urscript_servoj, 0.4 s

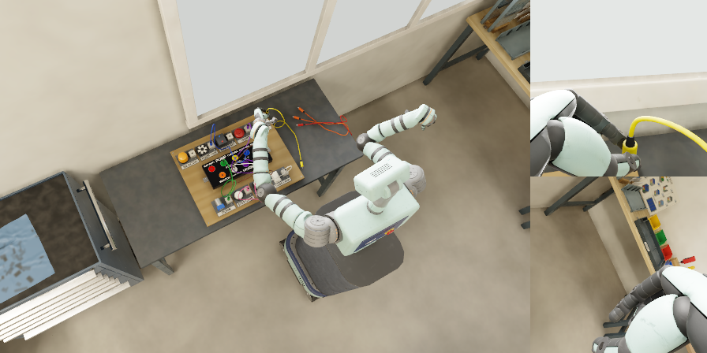R joints 68 5 65 133 -36 -122 8, 270 -520 1059, -25 -4 -97, 17 -99 0, 11, tips 13 23 104, 13 55 105, 5 37 62. L joints 62 27 -29 59 67 -49 62, 721 93 941, 16 -70 -70, -98 -19 -3, 1, tips 13 -30 104, 13 -49 106, 5 -38 53. Torso joints 243. Base. Camera -61 668 2694, 26 -22 -94, -47 -88 7
servoj([1.1949, 0.0797, 1.1404, 2.3152, -0.6284, -2.1250, 0.1429]) # right
rq_move(222) # right
set_thumb([0.013, 0.023, 0.104]) # right
set_index([0.013, 0.055, 0.105]) # right
set_middle([0.005, 0.037, 0.062]) # right
servoj([1.0736, 0.4724, -0.5061, 1.0333, 1.1676, -0.8549, 1.0757]) # left
rq_move(252) # left
set_thumb([0.013, -0.030, 0.104]) # left
set_index([0.013, -0.049, 0.106]) # left
set_middle([0.005, -0.038, 0.053]) # left
set_torso([0.243])
set_base([0.000, 0.000, 0.0000])

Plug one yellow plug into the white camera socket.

servoj([1.1948, 0.0799, 1.1407, 2.3141, -0.6286, -2.1250, 0.1434]) # right
set_index([0.013, 0.056, 0.105]) # right
servoj([1.0655, 0.4608, -0.5069, 1.0126, 1.1563, -0.8323, 1.0689]) # left
rq_move(255) # left
set_thumb([0.015, -0.041, 0.100]) # left
set_index([0.015, -0.037, 0.102]) # left
